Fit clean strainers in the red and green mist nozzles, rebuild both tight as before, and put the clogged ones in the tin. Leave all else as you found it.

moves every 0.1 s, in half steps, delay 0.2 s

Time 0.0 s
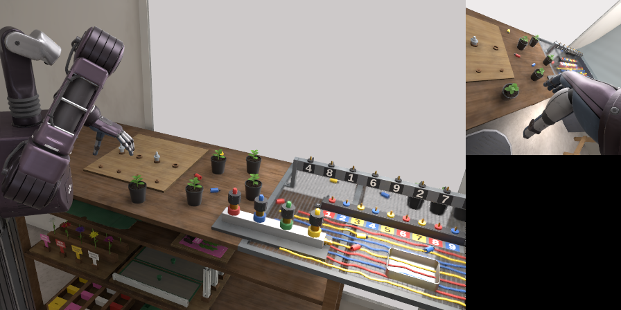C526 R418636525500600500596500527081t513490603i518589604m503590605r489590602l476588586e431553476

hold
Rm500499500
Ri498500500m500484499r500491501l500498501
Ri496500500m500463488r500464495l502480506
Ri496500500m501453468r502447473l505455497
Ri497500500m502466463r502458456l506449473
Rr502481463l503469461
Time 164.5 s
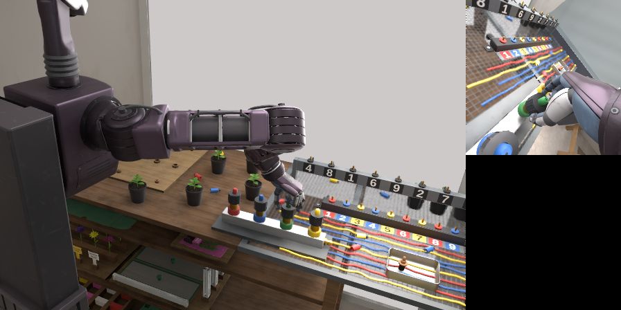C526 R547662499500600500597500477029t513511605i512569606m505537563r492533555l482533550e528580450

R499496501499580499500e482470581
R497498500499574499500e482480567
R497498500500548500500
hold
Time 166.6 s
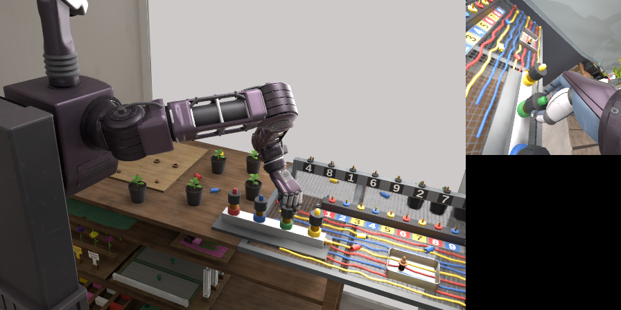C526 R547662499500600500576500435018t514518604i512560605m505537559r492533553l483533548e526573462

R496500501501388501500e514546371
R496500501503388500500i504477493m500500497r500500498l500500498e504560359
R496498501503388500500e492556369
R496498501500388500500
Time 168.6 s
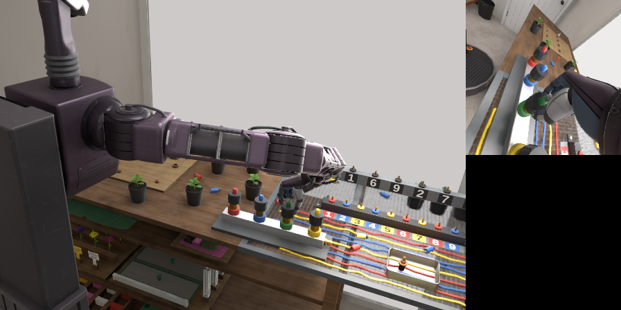C526 R547661499500600501418500557019t512518604i512561605m505538553r491535547l482535543e528593441

R491500497499460501500e500490551
R493500499499462501500e498472557
R494498497497478500500
R496498496497492500500
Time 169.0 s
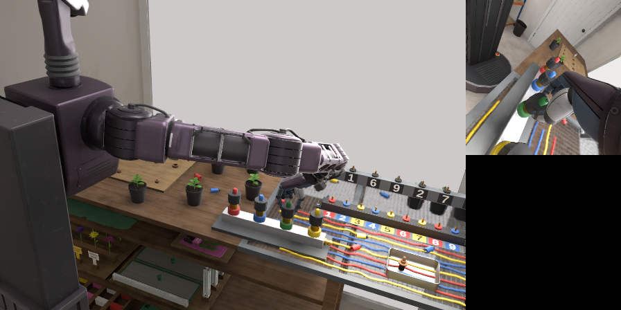C526 R547661499500600501406500535019t511517604i512560605m505538553r491535547l482535543e528591451

R496498496
hold
hold
R494498497499502501500t502511498i501489498
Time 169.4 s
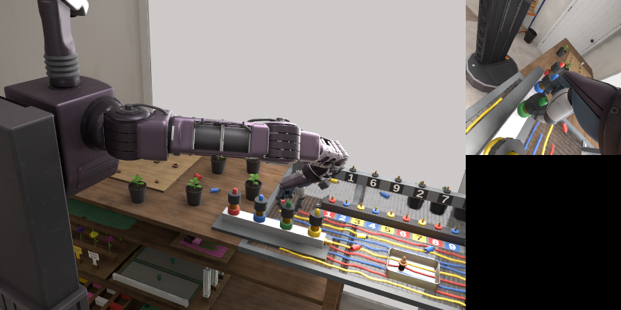C526 R547661499501600500404501528019t511517604i512560605m505538553r491535547l482535543e528590452

R496498499t499500500i500499500
R496498499499506501500t500498500i500502500
R496498499499512501500t501496500i501504500e501496499
R494498500500532500500t502494500i501506500m500499502r500500501l500500501
R496498501500558500500i501506500m500499506r500498503l500498504
R497498500500586500500t501497500i500502500m500499507r500499505l500499503e499498409
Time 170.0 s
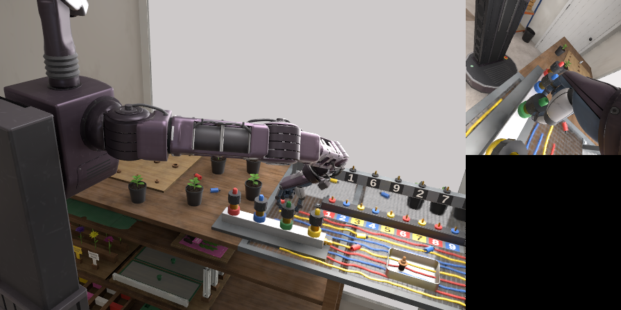C526 R547661499500600500406500534024t511514604i512564606m505538553r491535547l482535543e528589450

R499498499500602500500t501500500r500499503l501498503
R497496497501610499500m500500504r500500502l501499504
R497496500501610499500r500500502
R496498501501594499500
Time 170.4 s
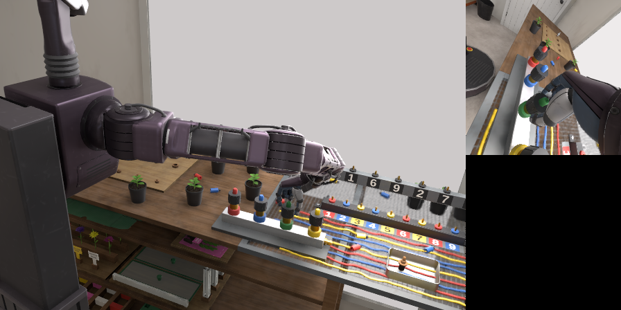C526 R547662499500600499444501583029t512511604i513568606m505536560r491534551l482533547e527588431

R496498501501574501500m500500501r500500502
R497498503501564501500r500500502
R497500503500562500500
R496500501500560500500
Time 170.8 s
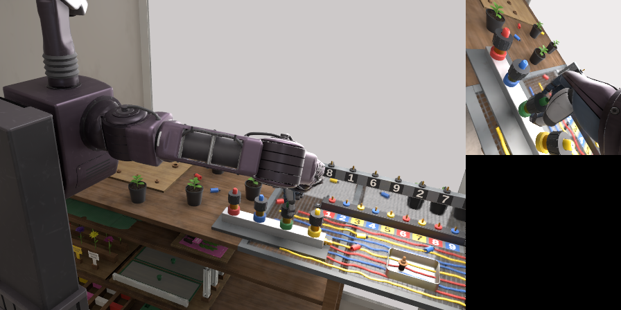C526 R547661499500600499502501600028t513511604i512568606m505536562r491534554l482532549e525586422

R497498500500562500500r500500501
R500498500500564500500
R501498501499572499500
R500498503500590497500
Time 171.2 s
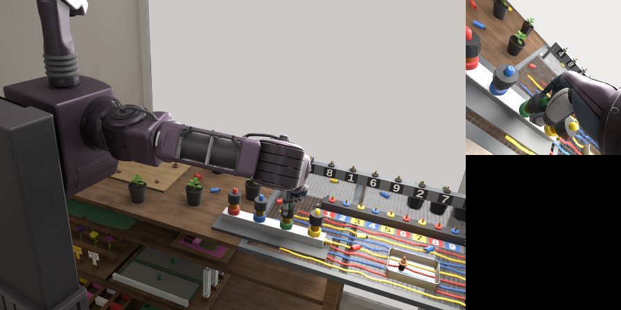C526 R546661499499600499544501590028t513511604i512568606m505536562r491534555l482532550e524586420

R499498504501604499500
R500498503501612499500e512522562
R499500501501610499500
R497502500500596500500e511508578
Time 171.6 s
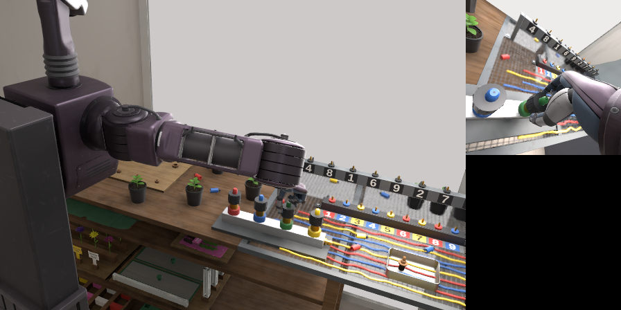C526 R547661499500600500594500535028t513511604i512568606m505536562r491534556l482532550e527588429

R496502501499582501500
R496500501497582500500
R499498499497594500500e491416629
R504494499497608497500e480430623
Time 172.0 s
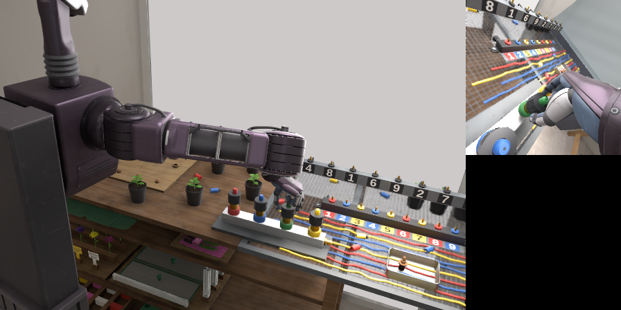C526 R546662499499600501598501481028t513511604i512568606m505536562r491534556l482532550e529585446

R501496499499616499500e474464609
R499496501500602500500e475482582
R497496503500560500500
R497498500500522500500
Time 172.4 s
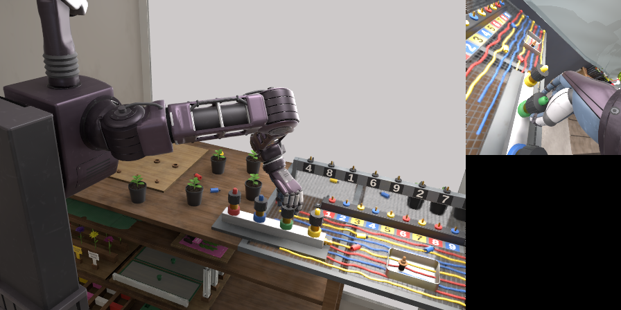C526 R547662499500600500558500418028t513511604i512568606m505536562r491534556l482532550e524575469

hold
hold
R497498500500498500500t500502500i500497500
Rt500505500i500495500
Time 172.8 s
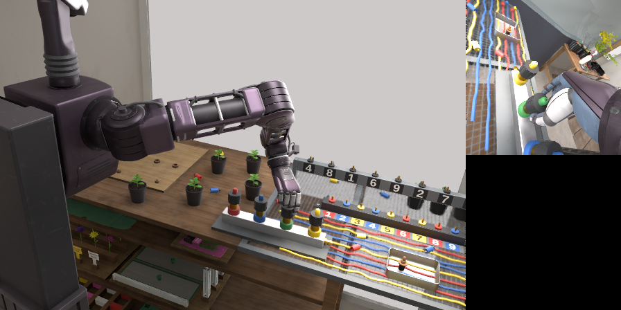C526 R547661499500600500542500409028t513511604i512568606m505536562r491534556l482532550e524575470

R497498500500496500500i500495500
Rt500505500i500494500
R497498500500496500500t500504500i500494500
R497498500500492500500t500504500i500499500
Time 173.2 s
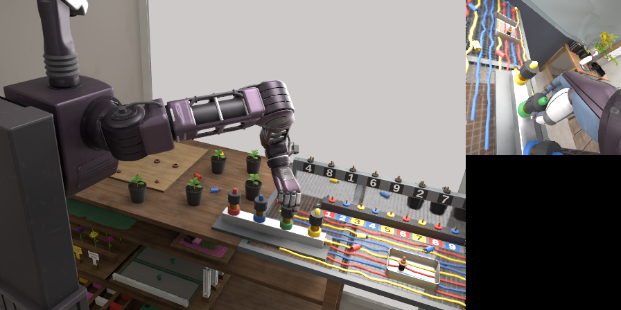C526 R547661499500600500544500410022t513515605i512563606m505536562r491534556l482532550e524575470

R497498500500478500500i501494499
R497498500500458500500t500509498i501488497m500500498r500500498l500501499
R499498499500430500500t500514497i502482496m500500497l501500498
R497498500500408500500r500500497l501500498
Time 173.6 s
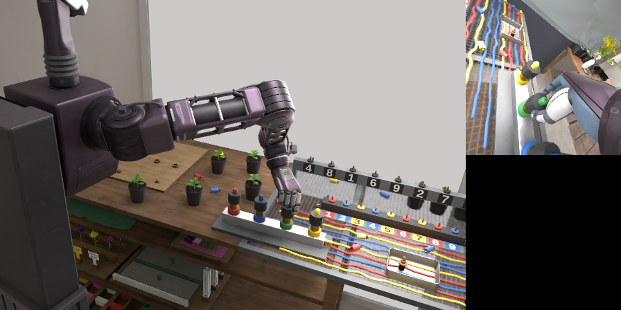C526 R547661499500600500554500416019t513517605i512562606m505536562r491534556l482532550e524574468

R497498500500398500500t501515497i503483496m500500497l501500498
R497498500501394501500r500500498l501500498e519520398
R496500501501394501500m500500497r500500498l500500498e516544378
R496500501503396500500e507558364
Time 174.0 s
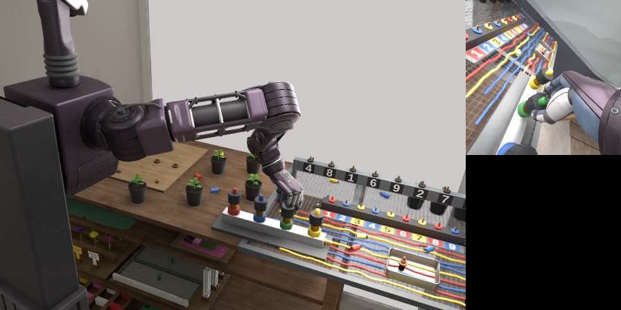C526 R547661499500600499594500465018t513518605i512561606m505536558r492534552l483533547e527574453

R496498501503394500500t500514496m500500497r500500498l500500498e495558371
R496498501501394499500
R496498501501398499500m500500498r500500498l500501498
R496498501500402500500
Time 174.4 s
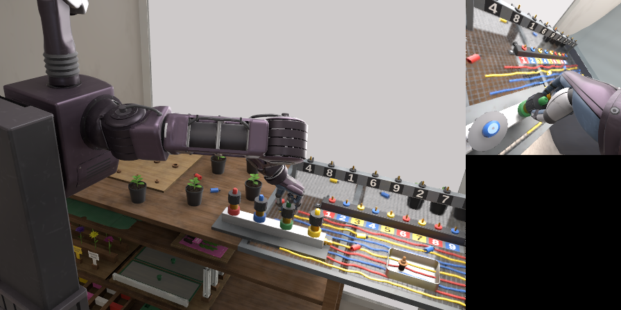C526 R547661499499600500592501539018t513518604i512561606m505536555r492534550l482533545e527584429

R497498500500414503500
R497498500501426501500t502514497m500501499r500501499l500501499
R497498500501436501500
R497498500500438500500
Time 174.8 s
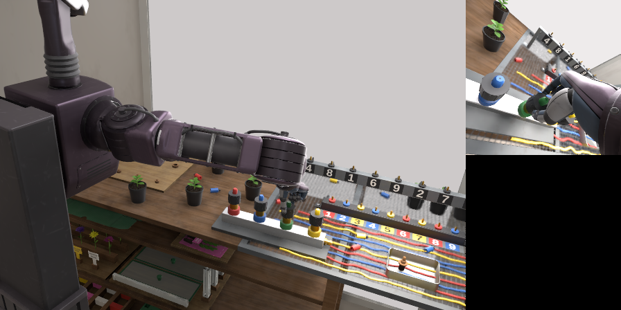C526 R547661499500600499549501587018t512518604i512561606m505536554r492534549l482534543e525584421

R497498500500440500500
R497498500500438500500r500501499l500501500
R496500501500434500500
R494498500500418500500
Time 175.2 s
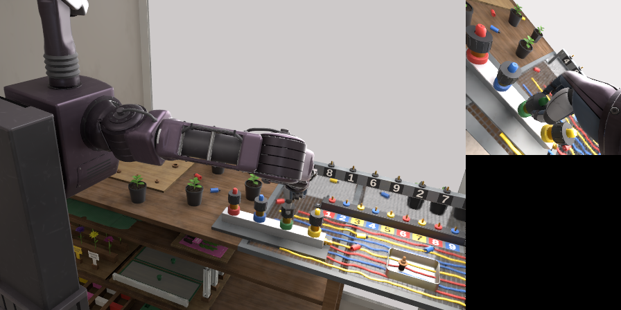C526 R547661499500600500508500600018t513518604i513561606m505537553r492534548l482535543e525584423

R494498500500404500500
R496498501501394501500
R496498501501396501500e508542581
R494498500500418500500
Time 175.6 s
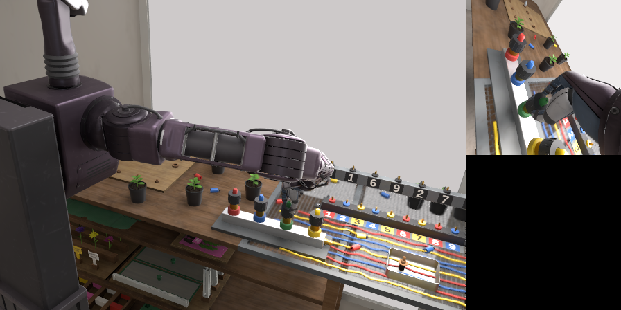C526 R547661499500600500451501587019t513518604i513561606m505537553r492535547l482535543e528588434

R494498497500444500500
R496498499499458499500
R496498499499460499500e499498544
R494500500499460499500e499480555
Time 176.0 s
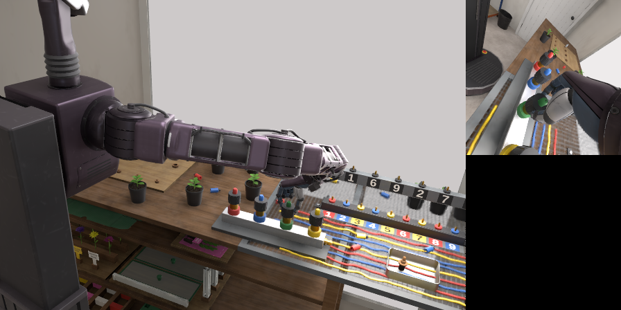C526 R547661499499600501412499547019t513517604i513560605m505537553r492535547l482535543e528593445

R496498499499470499500e499474547
R499498499499486499500
hold
hold
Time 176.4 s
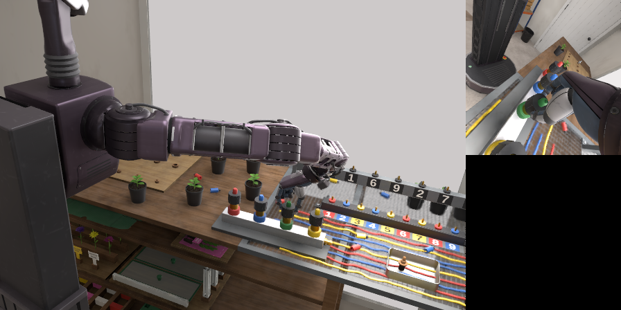C526 R547661499500600500404500529019t513516605i513559605m505537553r492535547l482535543e528590453

R497498497
Ri501486496r500501500
Rt500508499i501493499
Rt500499500i501500500r500499500
R499498499500504500500t501497500i501502500r500499500
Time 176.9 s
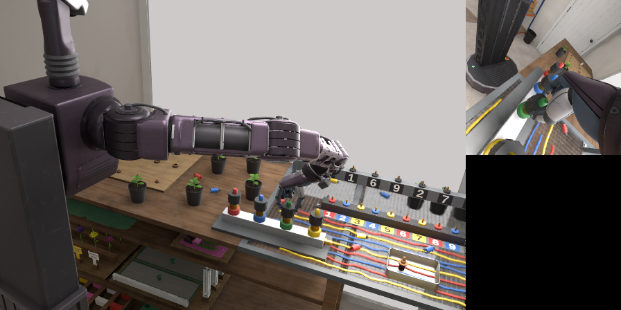C526 R547661499500600500404500529020t513516605i512560606m505537553r492536547l482535543e528590453

R499498499500506500500t500496500i500504500
R496498499500522500500t500494500i500507500m500499503r500500502l500499502
R496498499500546500500t500497500m500500505r500499503
R497498500500574500500t500499500m500500505l501498505e501500419
R499498499501596499500i500501500m500500505r500499505l500499502
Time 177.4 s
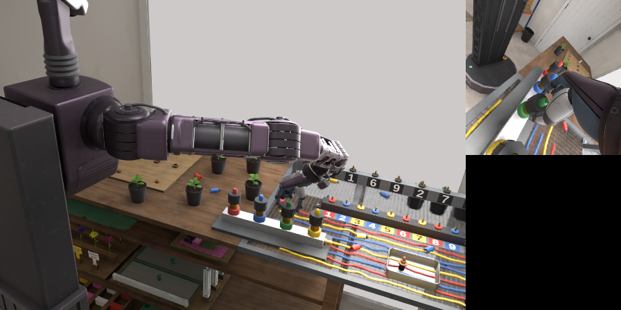C526 R547661499500600499408500539028t513511605i513566606m505537555r492535548l481535544e528589448

R499498499500608497500m500500504l501498503
R496498499499612499500m500500503l501499502
R494498500500602500500m500500502r500500502
R496496501503582500500l500500501
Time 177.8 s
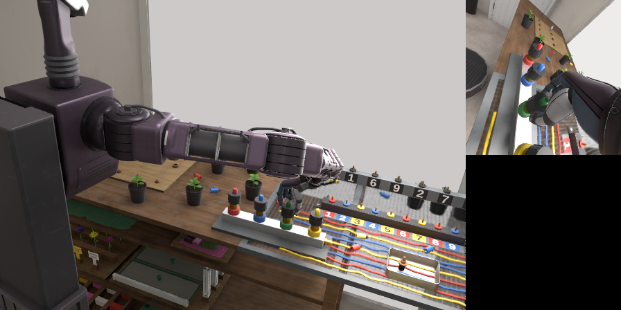C526 R547661499500600499454501589029t513511605i513568606m505537561r492534553l482533547e527588429

R497498503503568500500l500500501
R497500503500562500500
R497500500500562500500
R497498500500564500500l500501501
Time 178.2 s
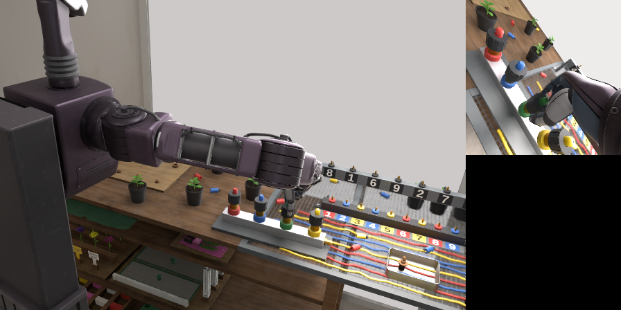C526 R547661499500600500510500600029t513511605i513568606m505537562r492534555l482532549e525586421

R499498501500564500500
R499500501499570499500
R500500503500588497500
R500498503501604499500
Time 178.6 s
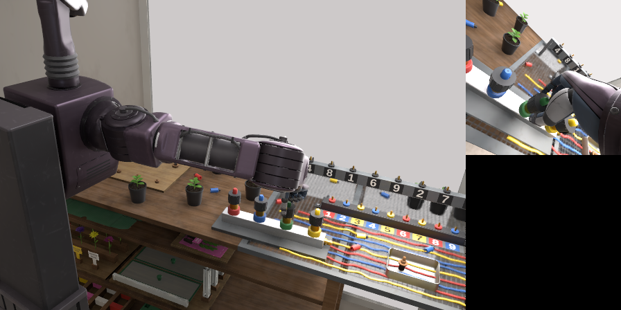C526 R546661499499600499551501586029t513511605i513568606m505537562r492534555l482533550e525587420

R500496503501612499500e512516559
R500498503501612499500
R499502501499600499500e512510579
R497502503497584500500e511474589
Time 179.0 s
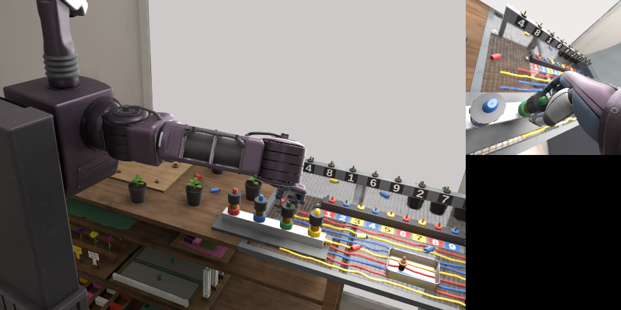C526 R547661499499600500595500530029t513511605i513568606m505537562r492534555l482533550e527589431

R496500501499580501500
R499496499499592499500
R500496497499608499500
R501494499499616499500
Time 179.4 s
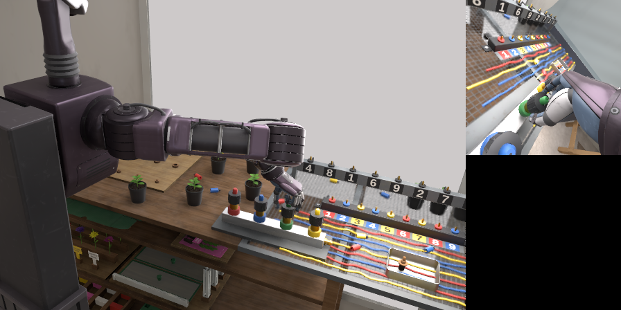C526 R546661499499600500595501469029t513511605i513568606m505537562r492534555l482533550e528581451

R499498501499610501500e471472598
R499498501500572500500
R497496503500528500500
hold
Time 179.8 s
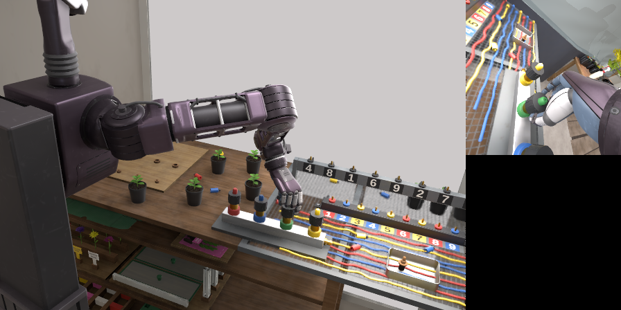C526 R547661499500600500548500412029t513511605i513568606m505537562r492534555l482533550e524574470

hold
hold
Rt500505500i500495500
R497500500500498500500
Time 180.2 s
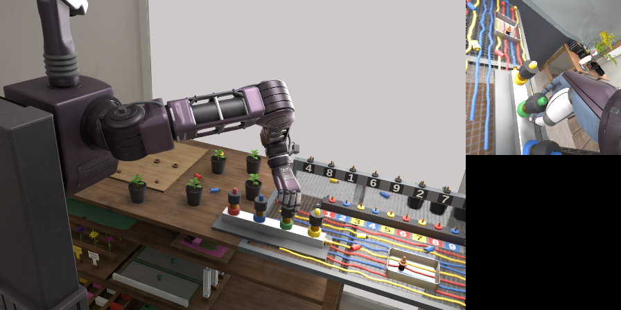C526 R547661499500600500543500410029t513511605i513568606m505537562r492534555l482533550e524575470

R499500499t500505500i500495500
R499498499500496500500t500504500i500494500
Rt500504500i500500499
R497498500501492499500t499502499i500497499
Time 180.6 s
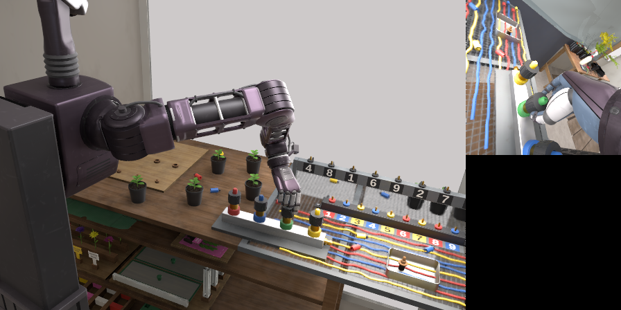C526 R547661499500600500544500410022t513515605i513563606m505537562r492534555l482533550e524575470

R497498500501478499500t500508498i501491498m500500499r500500499l500500499
R499498499500458500500t500512497i501484497m500500497r500500497l500500498
R499498499500430500500t500514497i502483496
R497498500500408500500i502484497m500500497l501500498
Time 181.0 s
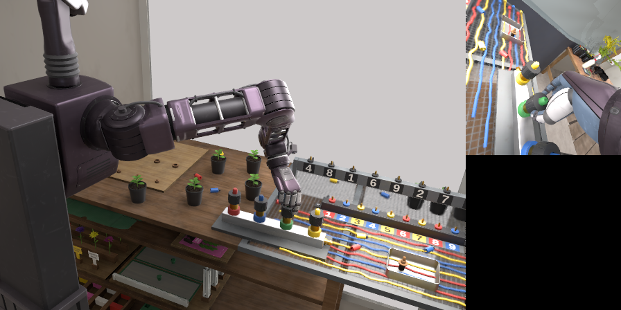C526 R547661499500600500554500416020t513517604i512563605m505537562r492534554l482533550e524573468

R497498500500398500500t500510498i502489498m500500497r500500498l501500498
R497498500500394500500t499508499i501491499r500500498e520526394
R496498501503394500500t499510498i502489498m500500497r500500498l500500498e516546375
R496498501503394500500t499508499i502490498r500500498l500500498e506556366
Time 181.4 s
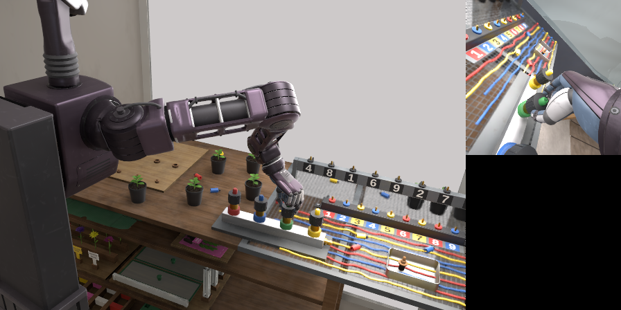C526 R547661499499600499594500465019t514517604i512562605m505537557r492533551l483533547e528574453

R496498501503394500500t499509499i502488498m500500498r499500498e495558371
R497498500501394499500t500510498i502486497m500500498l500500498
R497498500500398500500t500512498i502484497r500501499
R497498500500402500500t501513497i503483496m500501498r500501499l500501499
